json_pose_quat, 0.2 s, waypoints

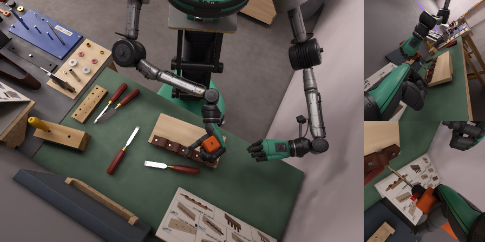R 612 6 1021, 81 -56 -16, 53 82 -21, 22, tips 18 -7 123, 18 32 98, 5 28 85, -8 25 83, -19 28 88. L 534 207 929, 4 -50 -87, -6 86 -50, 0, tips 21 -44 81, 18 -48 124, 6 -44 74, -10 -40 66, -22 -39 60. Base. Camera 718 -75 1732, -33 2 -94, -6 100 4
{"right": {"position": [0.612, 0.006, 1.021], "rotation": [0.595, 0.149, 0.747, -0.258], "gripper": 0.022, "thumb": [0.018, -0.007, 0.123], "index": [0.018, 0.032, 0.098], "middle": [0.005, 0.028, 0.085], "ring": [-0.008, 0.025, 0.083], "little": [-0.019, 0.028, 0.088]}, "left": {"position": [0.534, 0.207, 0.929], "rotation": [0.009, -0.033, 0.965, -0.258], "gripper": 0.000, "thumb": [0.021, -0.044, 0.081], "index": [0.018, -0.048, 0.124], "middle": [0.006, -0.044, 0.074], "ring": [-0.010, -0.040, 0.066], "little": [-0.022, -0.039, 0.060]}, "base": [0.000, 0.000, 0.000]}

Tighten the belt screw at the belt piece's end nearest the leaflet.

{"right": {"position": [0.622, 0.042, 1.014], "rotation": [0.593, 0.149, 0.748, -0.257], "gripper": 0.007, "thumb": [0.015, 0.000, 0.125], "index": [0.015, 0.025, 0.089], "middle": [0.005, 0.025, 0.074], "ring": [-0.007, 0.021, 0.072], "little": [-0.015, 0.024, 0.083]}, "left": {"position": [0.534, 0.208, 0.928], "rotation": [0.011, -0.039, 0.964, -0.262], "thumb": [0.021, -0.045, 0.081], "index": [0.017, -0.048, 0.124], "ring": [-0.009, -0.040, 0.066]}}
